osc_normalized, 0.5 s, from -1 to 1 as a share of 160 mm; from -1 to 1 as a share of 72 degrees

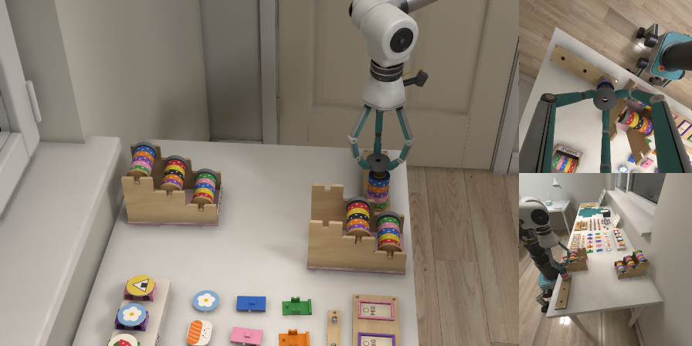R 232 -430 138, 0 1 -100, 25 97 1, 39, tips 0 -27 199, 22 13 199, -22 13 199. Base. Camera 629 727 1115, -10 -76 -64, -99 15 -2

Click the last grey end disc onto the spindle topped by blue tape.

[-0.003, 0.001, -0.050, 0.000, 0.000, 0.000, 0.72, 0.000, 0.000, 0.000, 0.000, 0.000, 0.000, 0.000, 0.000, 0.000, 0.000, 0.000, 0.000]
